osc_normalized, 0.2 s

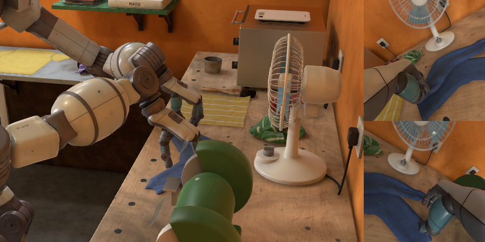R 740 -131 914, -1 0 -100, 98 -19 -1, 49, tips 20 23 152, 31 92 155, 6 92 155. L 703 145 897, 1 0 -100, -97 -24 -1, 0, tips 18 -56 150, 31 -61 153, 5 -69 154. Base. Camera 971 -1350 1614, -17 89 -42, 98 19 1

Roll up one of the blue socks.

[0.120, 0.018, 0.025, -0.003, 0.005, 0.048, 0.19, 0.008, 0.010, 0.006, 0.000, 0.000, 0.000, 0.000, 0.000, 0.000, 0.000, 0.000, 0.000, 0.000, 0.000, 0.000, 1.00, 0.000, 0.000, 0.000, 0.000, 0.000, 0.000, 0.000, 0.000, 0.000, 0.000, 0.000, 0.000]
